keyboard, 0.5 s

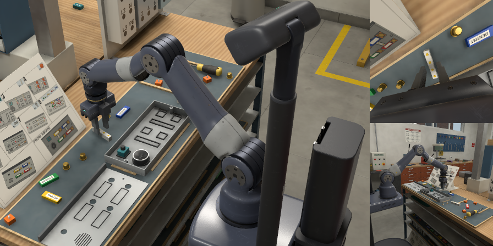R -297 1246 1472, 1 100 -1, 68 0 74, 29. Base. Camera 1293, -1 64 77, 100 2 0

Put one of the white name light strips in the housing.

> f13 x1
